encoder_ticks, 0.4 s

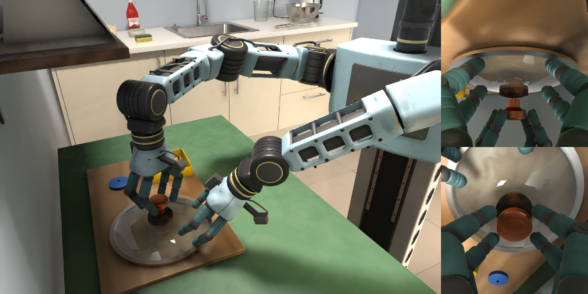R joints 104 24 -111 49 110 -87 14, 617 -230 90, 0 0 -100, 99 16 0, 37, tips 18 -27 130, 19 26 131, -19 27 131, -19 -27 131. L joints 114 -9 -135 70 -39 19 83, 572 -157 48, 35 -55 -76, 84 54 0, 64, tips 18 41 131, 19 -40 131, -19 -42 131, -19 41 131. Torso joints 554. Base. Camera 884 266 512, -59 -65 -48, -73 68 -2
3235,2318,780,2609,3300,1057,2203,37,18,-27,130,19,26,131,-19,27,131,-19,-27,131,3347,1950,509,2843,1607,2264,2994,64,18,41,131,19,-40,131,-19,-42,131,-19,41,131,554,0,0,2048

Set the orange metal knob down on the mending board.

3255,2308,728,2605,3347,1075,2827,25,18,-20,130,19,20,131,-19,20,131,-19,-21,131,3338,1943,502,2837,1604,2259,2994,68,19,42,131,19,-41,131,-19,-42,131,-19,42,131,554,0,0,2048
